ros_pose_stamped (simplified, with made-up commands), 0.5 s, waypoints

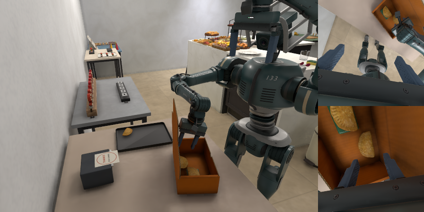R 509 -65 106, 22 -15 -96, 79 -55 27, 53. L 437 125 524, 0 0 -100, 0 -100 0, 110. Base. Camera 1015 469 657, -51 -74 -44, -82 58 -3
right_pose: {position: {x: 0.5090, y: -0.0648, z: 0.1064}, orientation: {x: 0.877, y: 0.462, z: 0.062, w: 0.119}}
right_gripper: {position: 0.0527}
left_pose: {position: {x: 0.4372, y: 0.1252, z: 0.5241}, orientation: {x: 1.000, y: 0.001, z: 0.001, w: 0.001}}
left_gripper: {position: 0.1100}
base: {forward: 0.0000, left: 0.0000, turn_left: 0.000}

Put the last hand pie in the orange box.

right_pose: {position: {x: 0.4278, y: -0.1309, z: 0.1359}, orientation: {x: 0.889, y: 0.447, z: 0.048, w: 0.089}}
left_pose: {position: {x: 0.4372, y: 0.1249, z: 0.5242}, orientation: {x: 1.000, y: 0.001, z: 0.001, w: 0.001}}
base: {forward: 0.0000, left: -0.0001, turn_left: 0.000}
